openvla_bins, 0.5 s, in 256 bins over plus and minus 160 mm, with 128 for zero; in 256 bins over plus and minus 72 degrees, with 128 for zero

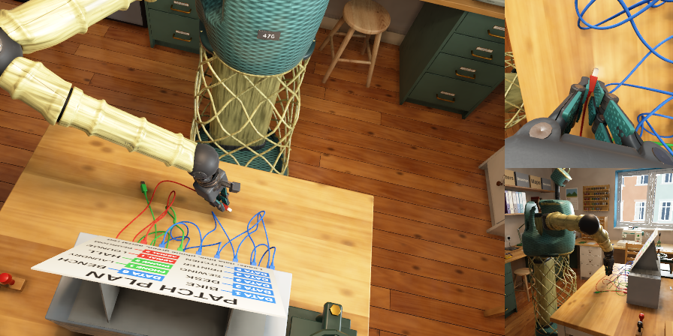R -99 99 1164, 11 50 86, -56 74 -36, 11. Base. Camera 1146, 12 -49 -86

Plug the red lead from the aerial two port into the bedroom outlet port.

76 81 83 156 176 146 0 128 128 128
